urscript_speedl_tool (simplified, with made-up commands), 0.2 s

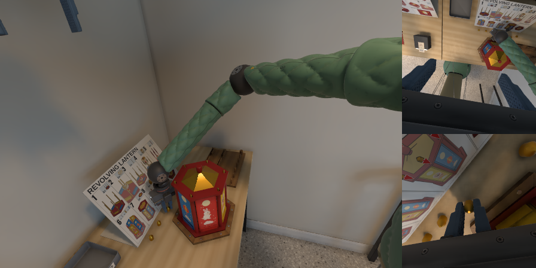R -216 681 573, 0 100 0, 81 0 59, 17. L -267 -36 361, 0 100 0, 39 0 92, 110. Base. Camera 710, -5 48 88, 100 9 0

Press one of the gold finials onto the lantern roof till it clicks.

right: speedl(in_tool([-0.001, 0.002, -0.214, 0.00, 0.00, 0.00]), a=5)
right: rq_move(255)
left: speedl(in_tool([0.000, 0.000, 0.000, 0.00, 0.00, 0.00]), a=5)
left: rq_move(0)
set_base([0.000, 0.000, 0.00])
